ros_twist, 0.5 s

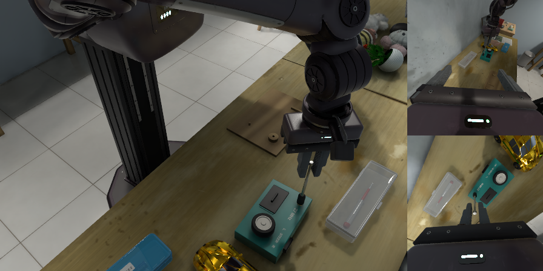R 542 -143 139, 0 0 -100, -76 -65 0, 15. L 502 251 270, 28 -88 -39, -94 -33 7, 110. Base. Camera 633 -543 619, -44 54 -72, 80 59 -5

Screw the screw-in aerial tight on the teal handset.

right_twist: {linear: {x: 0.000, y: 0.000, z: 0.000}, angular: {x: 0.01, y: 0.00, z: 2.18}}
right_gripper: {position: 0.015}
left_twist: {linear: {x: 0.000, y: 0.000, z: 0.000}, angular: {x: 0.00, y: 0.00, z: 0.00}}
left_gripper: {position: 0.110}
cmd_vel: {linear: {x: 0.000, y: 0.000}, angular: {z: 0.000}}
